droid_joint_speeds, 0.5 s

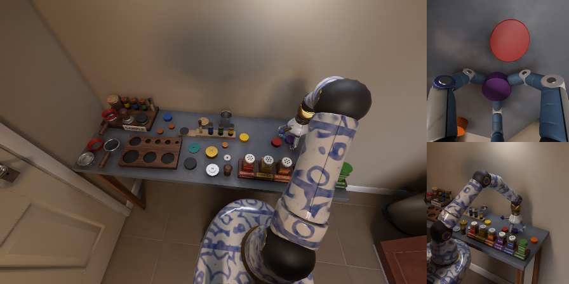R joints 15 45 -4 89 4 46 -21, 558 -160 826, 0 0 -100, 100 0 0, 40, tips 0 -30 135, 24 12 132, -24 12 132. Torso joints 504. Base. Camera 12 159 1519, 58 7 -81, 11 -99 0

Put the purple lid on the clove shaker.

[0.01, -0.38, -0.02, 0.11, -0.03, 0.27, -0.01, 0.82, 0.000, 0.000, 0.000, -0.002, 0.000, 0.000, 0.000, 0.000, 0.000, 0.000, 0.000, 0.000, 0.000]
